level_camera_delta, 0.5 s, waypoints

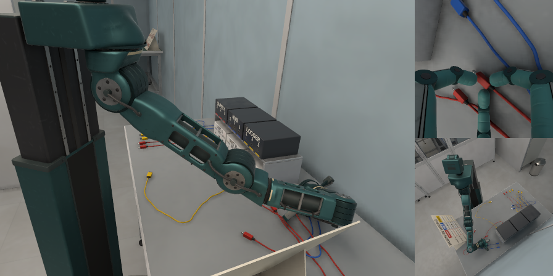R 299 588 726, -10 84 54, 16 55 -82, 22, tips 0 -20 137, 16 9 136, -17 10 137. Base. Camera 596, 1 42 91, 100 -3 0

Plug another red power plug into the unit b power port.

R498502502500499501489t500506500i496498500m505497500 B500500500
